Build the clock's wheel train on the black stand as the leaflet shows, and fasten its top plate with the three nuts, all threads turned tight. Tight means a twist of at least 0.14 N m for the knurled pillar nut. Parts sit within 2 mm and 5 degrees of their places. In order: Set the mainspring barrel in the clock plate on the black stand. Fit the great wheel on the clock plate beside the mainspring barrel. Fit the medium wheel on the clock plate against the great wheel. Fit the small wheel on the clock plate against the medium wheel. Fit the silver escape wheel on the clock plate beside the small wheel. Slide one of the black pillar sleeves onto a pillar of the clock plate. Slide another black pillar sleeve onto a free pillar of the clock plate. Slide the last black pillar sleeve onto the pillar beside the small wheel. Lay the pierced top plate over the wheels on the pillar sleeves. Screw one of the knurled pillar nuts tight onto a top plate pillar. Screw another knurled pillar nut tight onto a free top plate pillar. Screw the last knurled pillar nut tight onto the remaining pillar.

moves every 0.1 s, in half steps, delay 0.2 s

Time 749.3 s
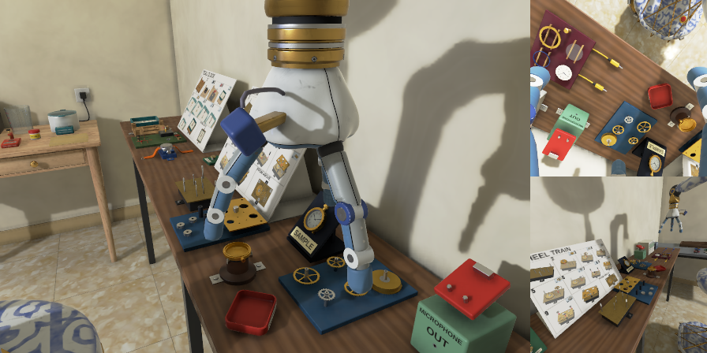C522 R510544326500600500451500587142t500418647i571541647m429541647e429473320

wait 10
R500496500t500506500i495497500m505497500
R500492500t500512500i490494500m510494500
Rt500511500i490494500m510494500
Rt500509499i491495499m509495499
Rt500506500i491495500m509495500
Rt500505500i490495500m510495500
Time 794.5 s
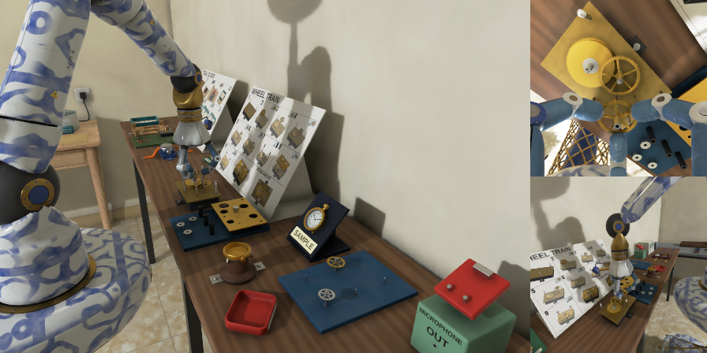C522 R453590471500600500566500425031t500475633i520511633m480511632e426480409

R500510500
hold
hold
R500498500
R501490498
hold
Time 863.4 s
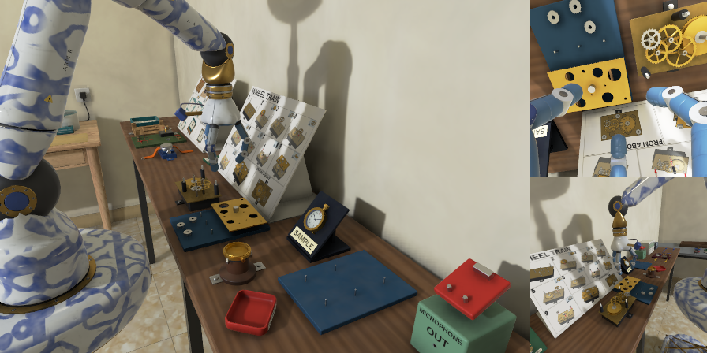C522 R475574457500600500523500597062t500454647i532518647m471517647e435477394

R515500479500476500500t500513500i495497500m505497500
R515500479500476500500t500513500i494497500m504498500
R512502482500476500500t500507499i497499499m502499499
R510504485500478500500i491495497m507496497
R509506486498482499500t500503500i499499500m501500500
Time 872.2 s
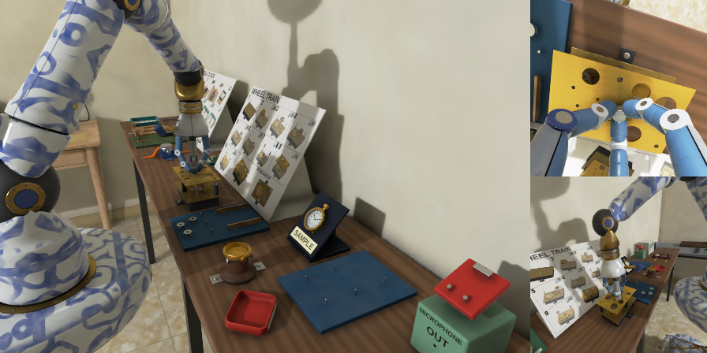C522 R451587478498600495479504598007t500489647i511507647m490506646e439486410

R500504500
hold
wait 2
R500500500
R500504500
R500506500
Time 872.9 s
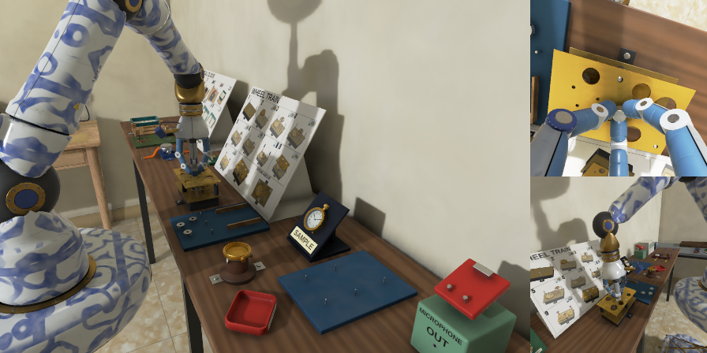C522 R451589478498600495479504598007t500489647i511507647m490506646e440486411

R500504500
R500504500
R500506500
Rt501518490i478483484m522489485
hold
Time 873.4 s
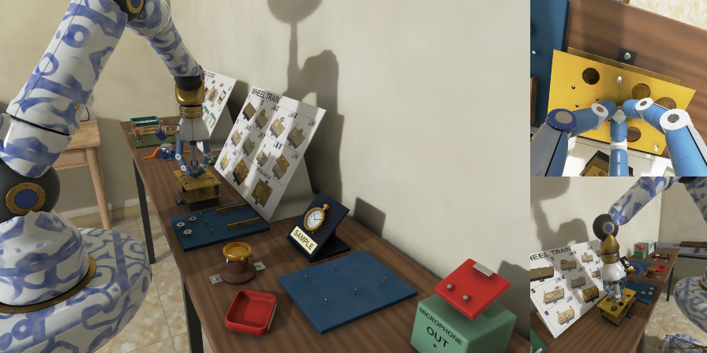C522 R451590478498600495479504598007t500489647i511507647m490506646e440487412

hold
R498500499t501514492i483487488m517492489
Rt500505498i494495497m506497497
Rt500499500i501500500m499500500
R500500500t500499500i501501500m499501500
Rt500498500i502501500m499501500
Ri502501500m499501500
Rt500494500i505503500m495503500
Rt500491499i509505500m490506500
Ri510505499m489506500
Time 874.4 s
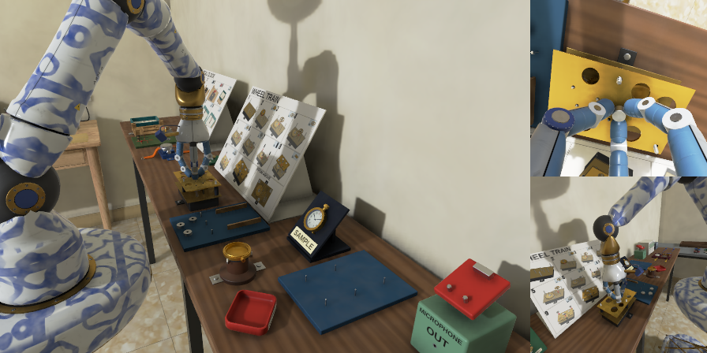C522 R451591478498600495479504598014t500485647i514508647m488507646e440487412

Ri508504499m490506500
Rt500499500i502501500m493504500
Ri499499500
Ri497498501m497501501
Rm499500501
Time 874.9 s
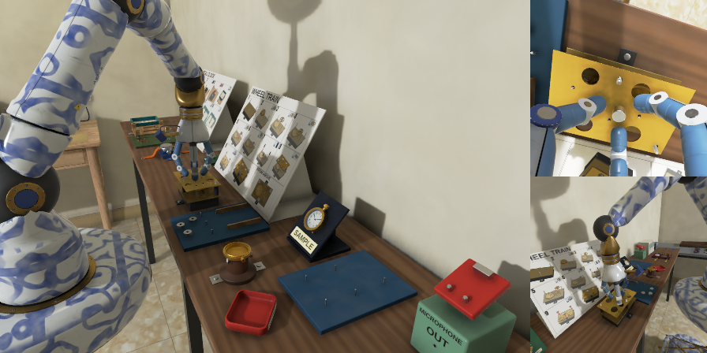C522 R451591478498600495479504598034t500477646i522513646m477514646e440487412

hold
Rm500500501
R500500500m501499502
R500492500
R500482500m502499501
R500464500m503498500
R500446500m503498499
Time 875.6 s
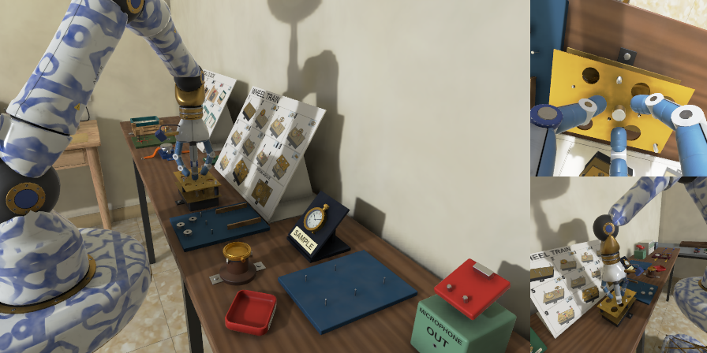C522 R451589478498600495479504598032t500477647i520511647m477513648e440486411

R498440499500502500500
R500444500
R500458500
R500474500
R500486500
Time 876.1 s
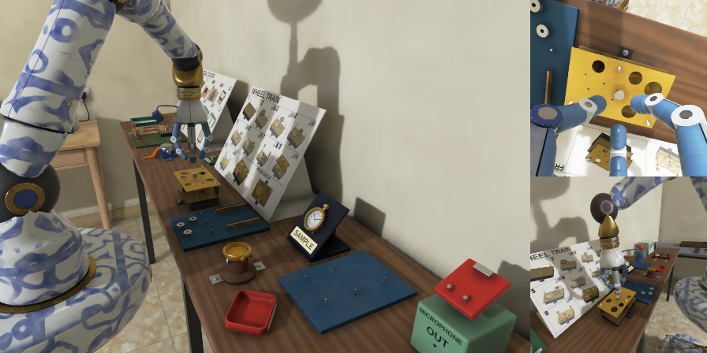C522 R451576478498600496480504598030t500477647i520511647m480511647e436482407

hold
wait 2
Rt500497501i503502501m498501501
Rt500483505i515509504m486509504
Rt500465505i533519504m467519504
Rt500450500i540523500m456526500
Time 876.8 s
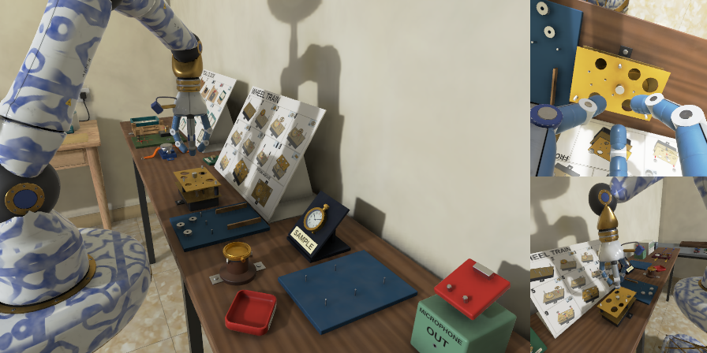C522 R451573478498600495480504598038t500473648i523513648m477513648e436482406

Rt500460496i538522496m463522496
Rt500476495m477513495
Rt500488496
hold
hold
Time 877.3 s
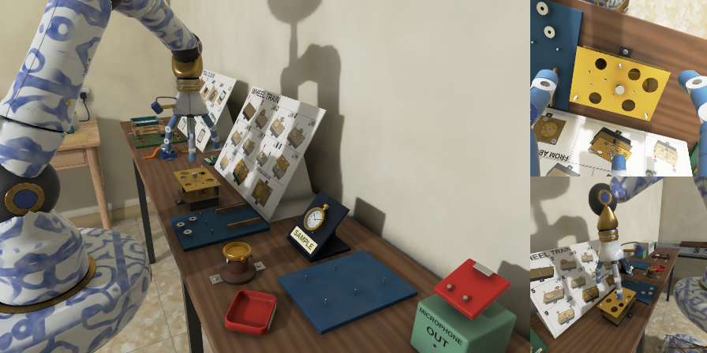C522 R451573478498600495480504598142t500421648i569540648m432540648e436482406

Rt500499500
R501500498t500513500i496497499m504498499
Rt500514501i491495500m509495500
R499500494t500512500i490495500m509495500
R500500490500502500500t500507500i490495500m509495500
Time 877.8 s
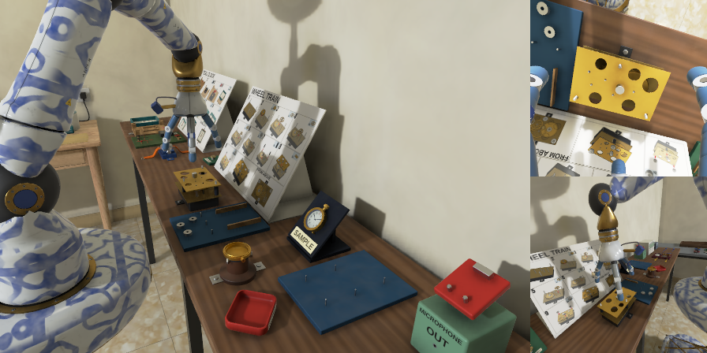C522 R451573478498600495480504598139t500424647i568539647m432539647e436482406

R501498486t500506499i491495499m509495499
R503498484500504500500i491495499m509495499
R504500480500506500500t500505500i491494500m509495500
R505500475501506498500t500506500i489494500m510494500
R503500471501506498500t500507500i489493500m511494500
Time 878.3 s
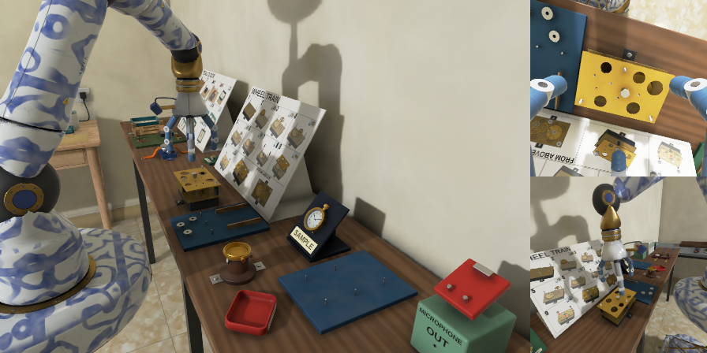C522 R452573474498600495482504598108t500436646i553531646m447531646e434480403

R503500468500506500500t500508500i490494500m510494500
R505500465500506500500t500508500i490494495m510494496
R506498464501508498500t500508500i490494491m510494492
R506498461501510498500t500508500i489494488m510494489
R505500460500508500500t500509498i489494490m511494489
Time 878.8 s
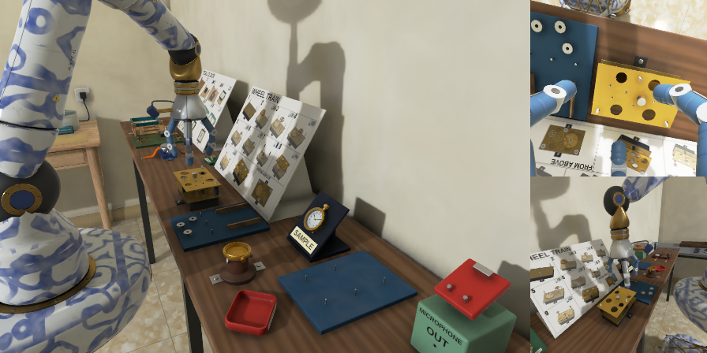C522 R453573466499600497488503599077t500447647i537521644m462522645e430477397

R505500463500508500500t500512493i490494494m510494493
R505500463500508500500t500512490i491494498m510494497
R503500461500508500500t500512488i491495499m509495499
R505498463501508498500t500511492i495497500m505497500
R506498464501508498500t500508496i495498500m505497500
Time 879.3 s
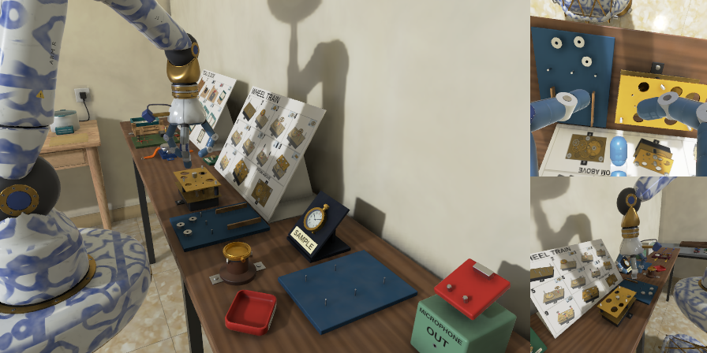C522 R454573456499600498496502600042t500464639i522512633m478513633e425473390

R505500465500508500500t500506499
R504504467500506500500t500505500i498499500
R504504473500506500500t500505500
R502506478500506500500t500507500
R502510481500506500500t500503499i497498498m503498498
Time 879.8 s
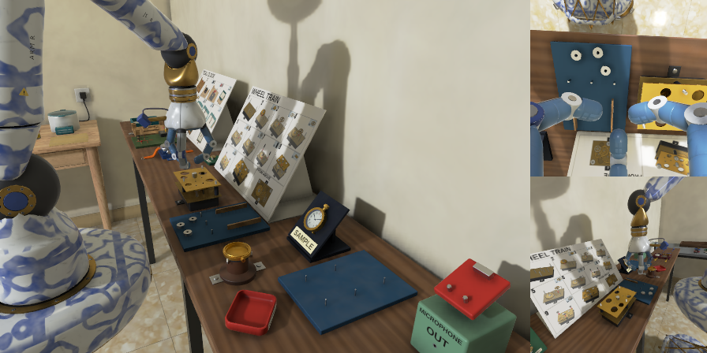C522 R456574446500600499503501600025t500476633i516510633m484509633e419472385

R501514483501506498500t500502500i500499500m500500499
R501516486t500501499i498499499m502499499
R502518488500500500500t500501501i501501501m499501501
R502522491
R501526496
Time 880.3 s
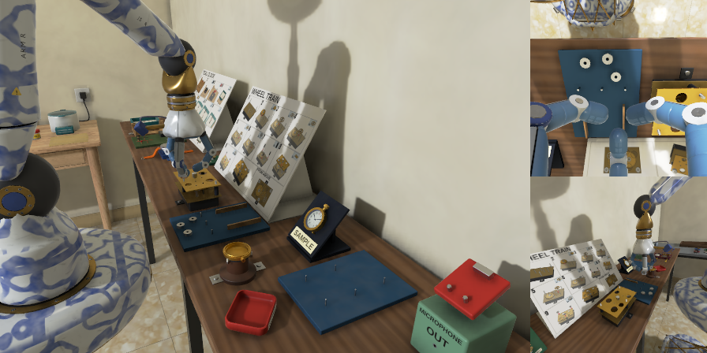C522 R456578441500600500508500600019t500481632i515508632m485508632e419471384

R500528497t500501500
R500530500
R500530500
R500530500
R500530500
